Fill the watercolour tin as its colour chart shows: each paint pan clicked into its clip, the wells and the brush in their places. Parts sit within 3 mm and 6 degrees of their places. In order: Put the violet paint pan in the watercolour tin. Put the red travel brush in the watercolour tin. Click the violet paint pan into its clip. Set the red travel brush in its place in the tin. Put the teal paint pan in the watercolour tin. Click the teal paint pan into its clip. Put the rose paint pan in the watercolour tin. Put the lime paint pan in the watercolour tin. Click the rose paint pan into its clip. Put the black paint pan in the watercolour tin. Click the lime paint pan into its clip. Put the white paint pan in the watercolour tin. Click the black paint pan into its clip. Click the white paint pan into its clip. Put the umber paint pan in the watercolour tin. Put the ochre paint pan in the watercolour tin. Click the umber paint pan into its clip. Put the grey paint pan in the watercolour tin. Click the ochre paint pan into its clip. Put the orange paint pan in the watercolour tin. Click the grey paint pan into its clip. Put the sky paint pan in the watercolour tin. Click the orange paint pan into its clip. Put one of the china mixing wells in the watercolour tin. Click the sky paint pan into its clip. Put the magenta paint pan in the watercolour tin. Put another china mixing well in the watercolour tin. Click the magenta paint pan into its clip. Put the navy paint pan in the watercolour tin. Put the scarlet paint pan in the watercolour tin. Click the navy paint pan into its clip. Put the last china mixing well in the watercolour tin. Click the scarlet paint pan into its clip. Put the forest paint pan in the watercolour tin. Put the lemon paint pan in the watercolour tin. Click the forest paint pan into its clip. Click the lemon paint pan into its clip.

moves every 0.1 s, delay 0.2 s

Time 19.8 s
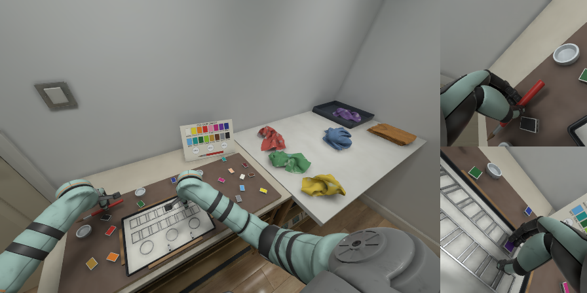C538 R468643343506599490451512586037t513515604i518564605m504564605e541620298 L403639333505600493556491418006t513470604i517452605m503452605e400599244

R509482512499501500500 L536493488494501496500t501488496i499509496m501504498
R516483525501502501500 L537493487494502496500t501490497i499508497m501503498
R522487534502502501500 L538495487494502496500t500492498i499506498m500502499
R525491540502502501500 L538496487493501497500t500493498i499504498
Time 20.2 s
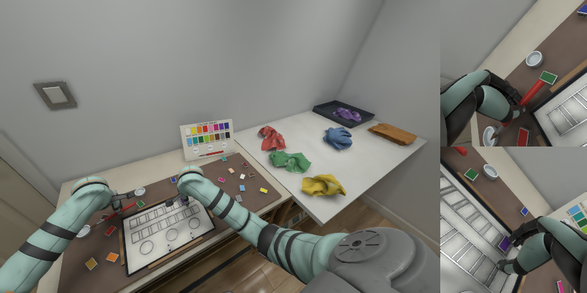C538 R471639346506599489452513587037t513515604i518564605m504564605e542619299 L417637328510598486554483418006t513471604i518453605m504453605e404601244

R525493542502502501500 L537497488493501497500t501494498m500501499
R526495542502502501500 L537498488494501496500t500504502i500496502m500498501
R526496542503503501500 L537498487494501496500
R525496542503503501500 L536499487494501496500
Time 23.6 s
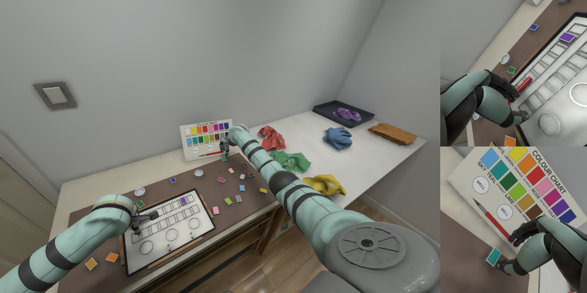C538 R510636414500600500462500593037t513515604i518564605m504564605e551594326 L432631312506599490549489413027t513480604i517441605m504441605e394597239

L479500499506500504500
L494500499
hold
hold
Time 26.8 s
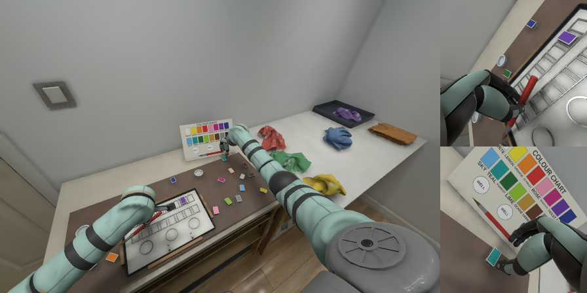C539 R510636413500600500462500593037t513515604i518564605m504564605e551594325 L447634317505597477554478419004t513468603i518451605m503453605e412602250

L542505487489502489500t500509504i500496502m499495502e508489515
L538509488490501490500e508491513
L527513490492501491500
L516514494494501493500m500498501
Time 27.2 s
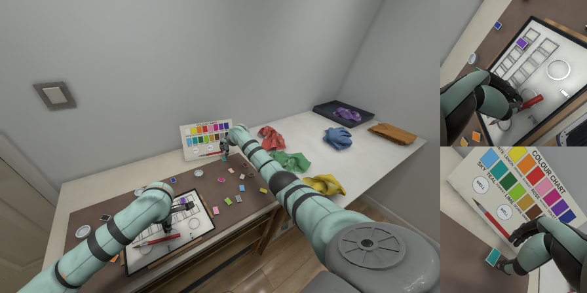C539 R510636413500600500462500593037t513515604i518564605m504564605e551594326 L466637311519590462546457422001t513466603i518453605m503453604e417600256

L508509496497500496500
hold
hold
hold
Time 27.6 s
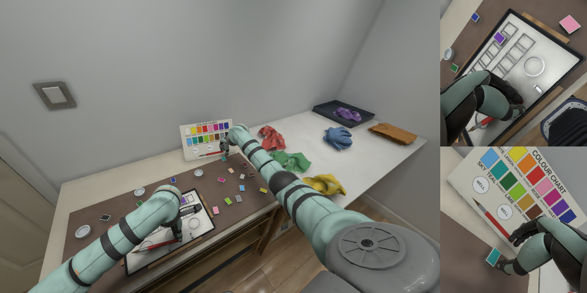C539 R510636413500600500462500593037t513515604i518564605m504564605e551594325 L471641309525587457543450425005t513470605i518452605m503452605e419602256

L496490497506503504500t500502500i500498500m500498500
L492483495512507508500t500508500i500492500m500492500
L487484494515508509500t500510500i500489500m500490500
L484488492515507508500
L482491492514507508500t500505500
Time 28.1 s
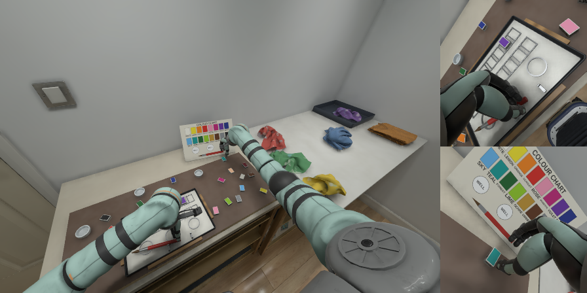C539 R510636413500600500462500593037t513515604i518564605m504564605e551594325 L468637308515593466541463417014t513474605i518448605m503447605e414601253

L481494492514508508500m500498500
L481498492515508507500
L483501492515507506500
L490501494509504504500
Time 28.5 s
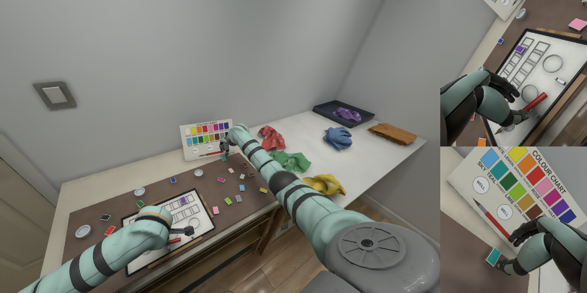C539 R510636413500600500462500593037t513515604i518564605m504564605e551594326 L458635306499600491532491406027t512480605i518441605m503441605e405602246

hold
hold
L500499500
L500500499
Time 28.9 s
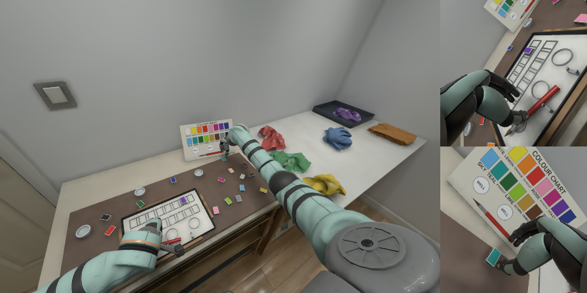C538 R510636414500600500462500593037t513515604i518564605m504564605e551594326 L456635305496600499529500404027t512480605i518441605m503441605e402602243

L500508499
L500517500
L500519500
L500516499
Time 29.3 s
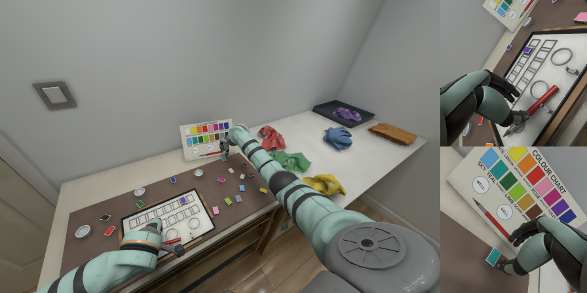C539 R510636413500600500462500593037t513515604i518564605m504564605e551594326 L456638305496600499529500404027t512480605i518441605m503441605e403603242

L500512499
L500509499
hold
hold
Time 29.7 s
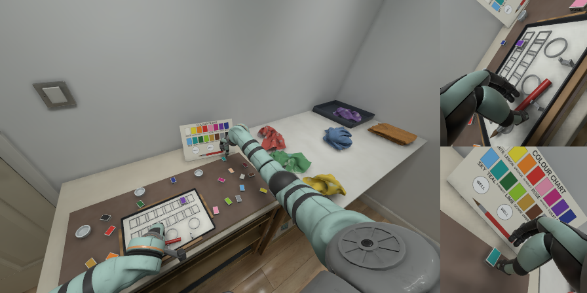C539 R510636413500600500462500593037t513515604i518564605m504564605e551594326 L456645306496600499529500404027t512480605i518441605m503441605e403605240

hold
L500500499t500494500i500505500m500505500
Li500511500m500511500
Lt500494500m500508500
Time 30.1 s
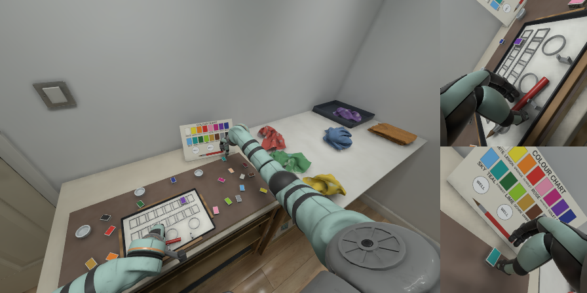C538 R510636413500600500462500593037t513515604i518564605m504564605e551594326 L456647306496600499529500404022t513478605i518443605m503443605e403605240

Lt500495500i500505500m500505500
Lt500495500i500502500m500502500
Lt500496499i500503499
Lt501491497i499507498m500503499
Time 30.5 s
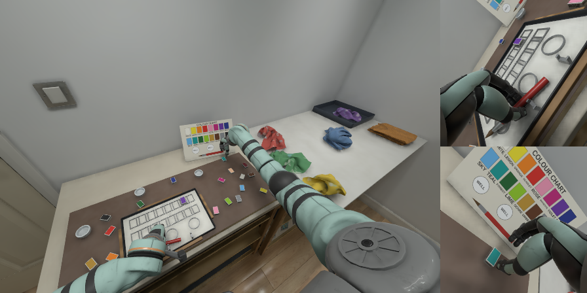C539 R510636413500600500462500593037t513515604i518564605m504564605e551594326 L456647306496600499529500404011t513473605i518450605m503450605e403605240

L500497499500499500500t501486494i499510496m500505497
L501489499498499500500t501488496e501496506
L504481500496498499500t501487496i499510497m501506498e503495510
L508481501491496496500t502486495i499510496
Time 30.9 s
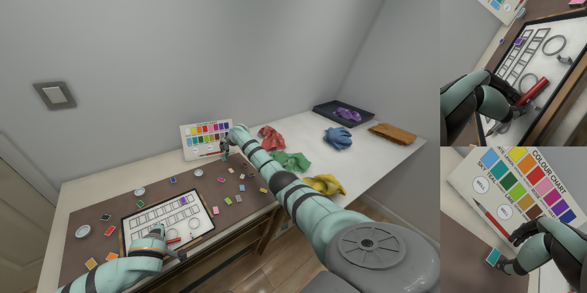C538 R510636414500600500462500593037t513515604i518564605m504564605e551594326 L456645306496600497530499405007t513471604i518452605m503451605e404604241

L510485502487494494500t502485495i499511496
L513489503486493494500t502486495i500510496
L515492504486493493500t501487496i500509497m500504498
L515497503486493492500t501488496i500508497
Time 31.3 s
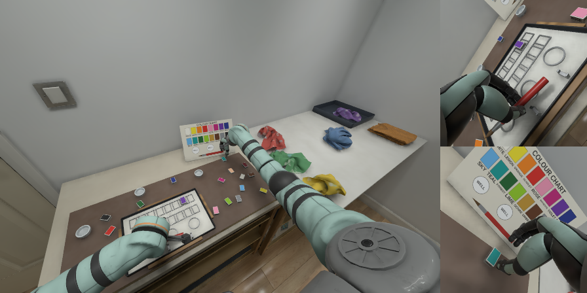C538 R510636413500600500462500593037t513515604i518564605m504564605e551594326 L461639307504598480537480409007t513472604i517452605m504452605e410603248

L515502502486493492500t501489496
L512507502487493492500t501490497i500507498
L507511502489493492500m500503499
L503507500494496495500
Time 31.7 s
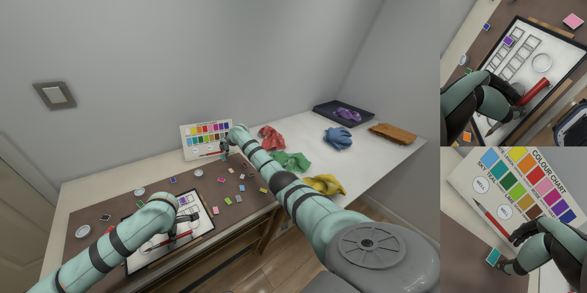C539 R510636413500600500462500593037t513515604i518564605m504564605e551594325 L468640308519590461542456421008t513472604i518452605m504452605e417602254

Lt501490497
L499498498500500500500t501491498i499506498
Lt501492498i499505498
L500499499t501493498
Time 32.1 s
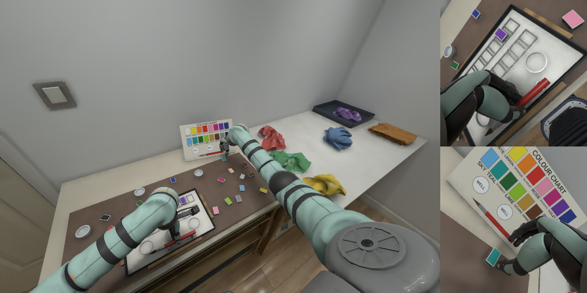C539 R510636413500600500462500593037t513515604i518564605m504564605e551594325 L469642308524586456543450425008t513472604i518452606m504451605e418603254

R500499498t500498500i500502500m500502500 Lt501494498i499504498m500502499
R499507498 L500502499501498499500t501495499i500503499
R498516497t500498500 L499505499501497499500
R498517497 L499505499501498499500t501492498i500505498m500503499
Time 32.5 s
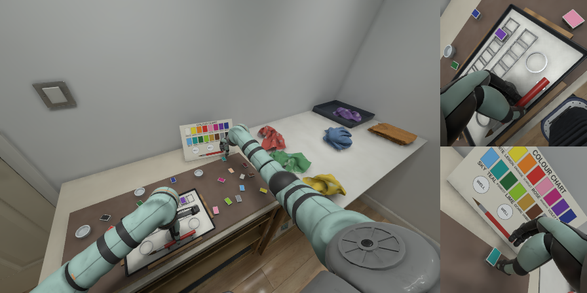C539 R510638413500600500462500593039t513514604i518565605m504566605e551594325 L469643308525587457544450425008t513473604i518452605m504451605e418603254

R498515497 L500504499i499506498
R499511498 L500503499
R500508498
R500503498 L499500498t500493498
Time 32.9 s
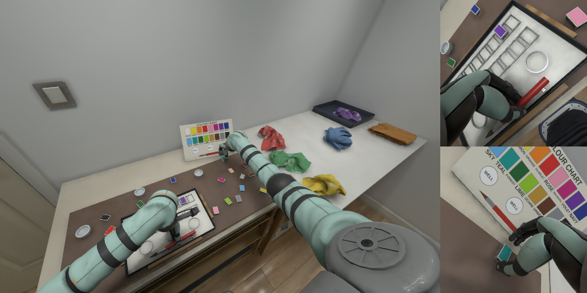C539 R510645413500600500462500593041t513513604i518566605m504566605e549595325 L469645308527587458545450426008t513473605i518452605m503452605e419604252

Li500505499
Lt500494498i500504499m500502499
L500498499
Lt501495499
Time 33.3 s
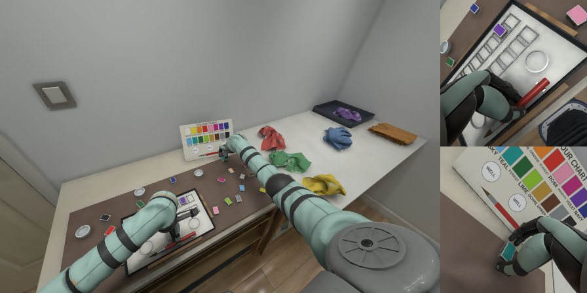C539 R510647413500600500462500593041t513513604i518566605m504566605e548595325 L469646308527587458545450426008t513473605i518452606m503452605e419604252

Li500503499
Li500504499
R500497498 Li500503499
Lt500495499
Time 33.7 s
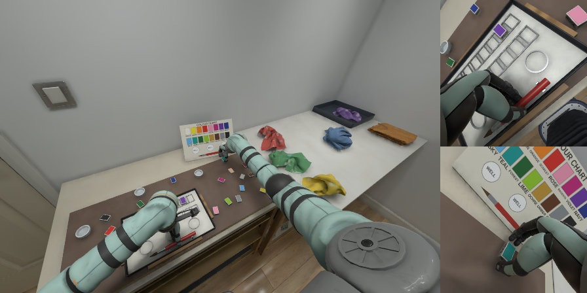C539 R510647413500600500462500593041t513513604i518566605m504566605e548595324 L469645308527587458545450426009t513473605i518452606m503452605e419604252

Lt500496499m500501500
Lt500497499i500502499
hold
Rt500506500i500495500m500495500 Lt500498500i500501500
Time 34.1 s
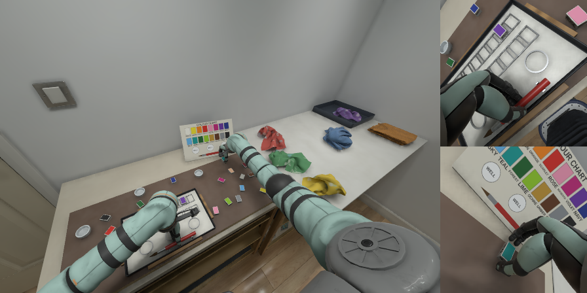C539 R510647413500600500462500593041t513513604i518566605m504566605e549595324 L469645308527587458545450426009t513473605i518452606m503451606e419604252

R500500498 L500500499t500499500i500500501m500500499
Ri500495500m500495500 Lt500501500i500499500m500499500
Rt500501500i500499500m500499500 L500499498t500502500i500498500m500498500
Rt500507499i500495499m500497499 Li500497499m500496500
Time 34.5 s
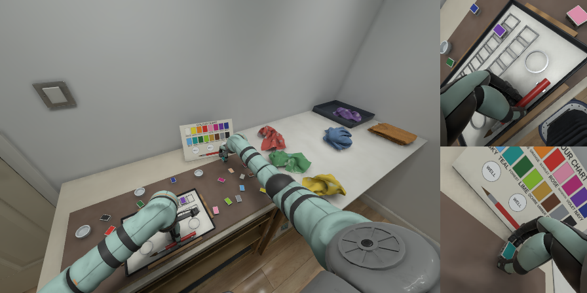C539 R510647413500600500462500593031t513518605i518561605m504562605e548595325 L469646308527587458545450426010t512474605i518452606m503452605e419604252

Rt501518495i499489497m500494498 L499498498t500503500i500497500m500496501
R497493495t502526491i499483495m500491497 L499493499t500504500i500493500m500491501
R492485488t502524492 L500486499t500502500m500491501
R485480478500499501500t502521493m500491497 L497482497501500501500m500495500
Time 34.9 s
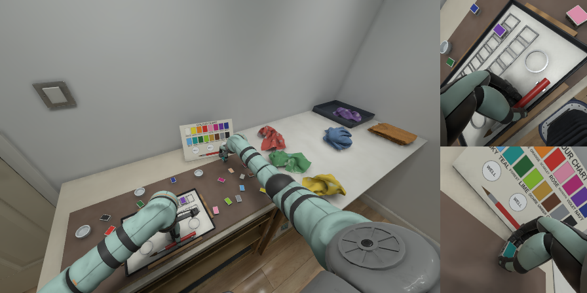C539 R509646412500600500462500593026t513521604i518559605m503560605e549596324 L469645308527587458545450426017t512477605i518447606m503447606e418604253

R477481467500498501500t502519494i500485496m500492498 L491482495503501502500i500499500m500499500e486489502
R472485461500498501500t502517495i500488497m500493498 L484484493504503502500m500501500
R470488459500499502500t501514496i500490498m500494499 L477486491504504503500
R469491458500499502500t501512497i499492498m500496499 L474487490505504503500m500501500
